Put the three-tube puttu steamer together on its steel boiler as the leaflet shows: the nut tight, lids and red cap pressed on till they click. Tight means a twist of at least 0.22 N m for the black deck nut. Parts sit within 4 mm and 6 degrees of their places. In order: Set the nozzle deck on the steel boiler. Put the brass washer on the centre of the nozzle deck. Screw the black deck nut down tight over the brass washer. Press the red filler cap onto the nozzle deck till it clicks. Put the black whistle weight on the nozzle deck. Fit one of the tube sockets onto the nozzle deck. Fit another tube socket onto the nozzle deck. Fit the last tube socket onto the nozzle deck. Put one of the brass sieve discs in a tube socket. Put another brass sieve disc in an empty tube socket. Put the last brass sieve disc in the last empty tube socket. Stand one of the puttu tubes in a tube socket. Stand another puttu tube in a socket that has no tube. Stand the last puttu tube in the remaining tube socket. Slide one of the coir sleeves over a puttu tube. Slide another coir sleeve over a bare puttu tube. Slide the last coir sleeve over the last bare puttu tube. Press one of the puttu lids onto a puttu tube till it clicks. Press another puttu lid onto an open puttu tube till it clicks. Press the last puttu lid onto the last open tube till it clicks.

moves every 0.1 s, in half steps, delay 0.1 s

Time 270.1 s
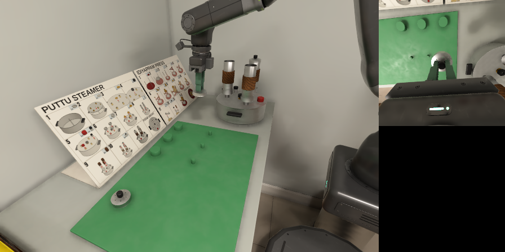C531 R509561428495600502539500592016e577464372

R556460583
R558460582501500504500
R557460581
R557458581501500504500
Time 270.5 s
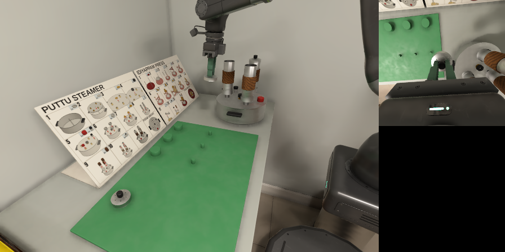C531 R521552447492600503540500592016e584463378

R556460581
R557460581503500503500
R557460581
R557458579503500503500
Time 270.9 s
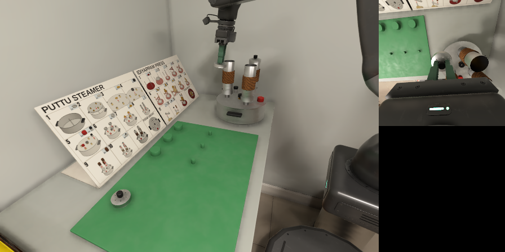C531 R534543465490599504539501592016e589464386

R549464571
R543470560501500502500
R529482542
R518496525
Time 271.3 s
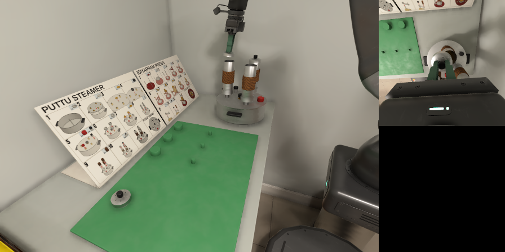C531 R545536481488599505539500592016e592468395

R508500510503500501500
hold
hold
R500498496
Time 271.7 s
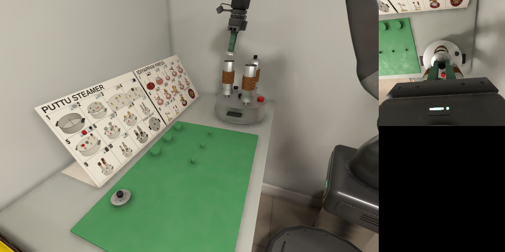C531 R547535485487599505539500592016e592469397

hold
R501506497
R501514497
R500520496
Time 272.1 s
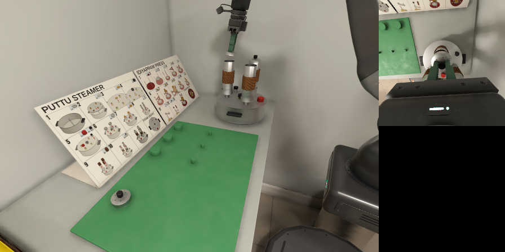C531 R547537485487599506539500592016e592469397

R500524496
R501524497
R501520497
R496512500
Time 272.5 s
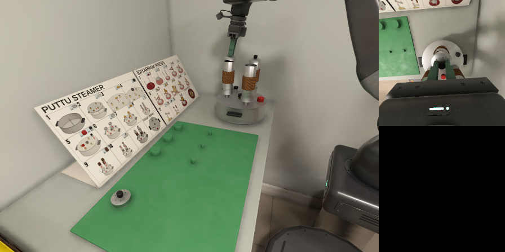C531 R547541485487599506539500592016e592469397

R492504501499500498500
R494502500498500494500
R499506498496500489500
R501510497494500485500
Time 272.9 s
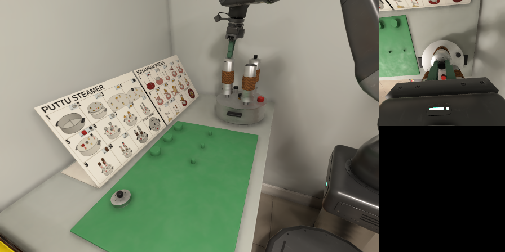C531 R546543485490599504539500592016e590471399

R501514497493500483500
R502518499497500488500
R502522499
R502522499
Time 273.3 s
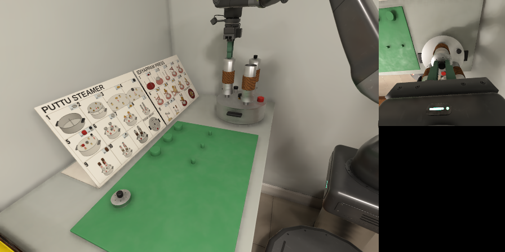C531 R546544485499600499539501592016e586475402

hold
hold
R501508502
R503492501
R504472499505500507500
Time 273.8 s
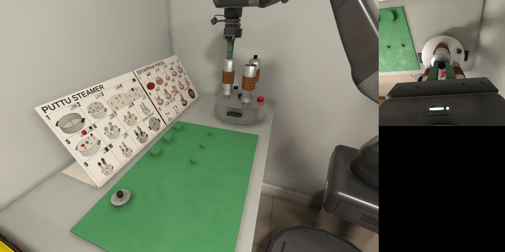C531 R546544485499600500539501592016e586475402

R506454493508500516500
R508456493509500518500
R507472495506500515500
R504486499
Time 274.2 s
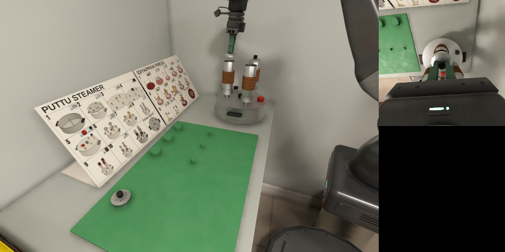C531 R547538485492600504539500592016e591470398

hold
hold
hold
hold
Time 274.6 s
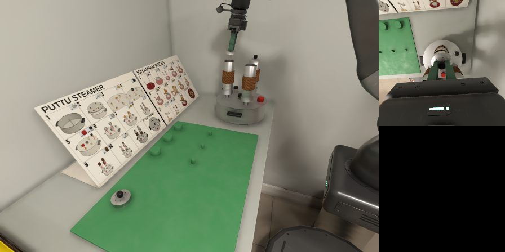C531 R548535485487599505539500592016e592469397

hold
R499500496
R498500494
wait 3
R501516497
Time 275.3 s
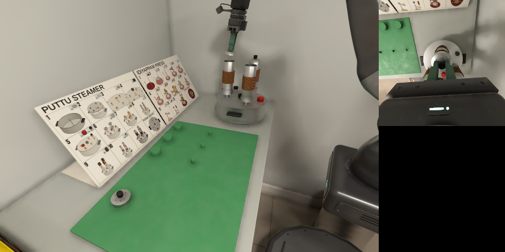C531 R547535484487599505539500592016e592468397

R500532496
R500536496
R499526498
R496514500
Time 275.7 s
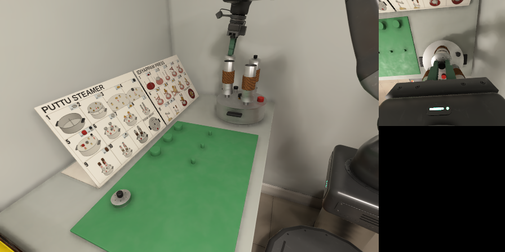C531 R547541484487599505539500592016e592469397

R494504500
R496502500498500494500
R499506498496500489500
R499510498494500485500
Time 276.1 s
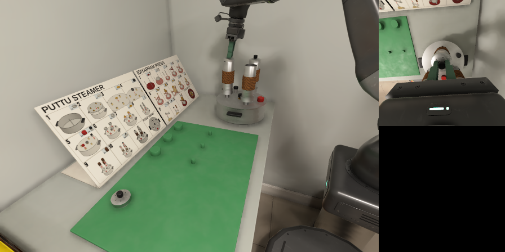C531 R546544485489599505539500592016e590471398

R501508497493500483500
R501508497496500489500
R501510497
hold
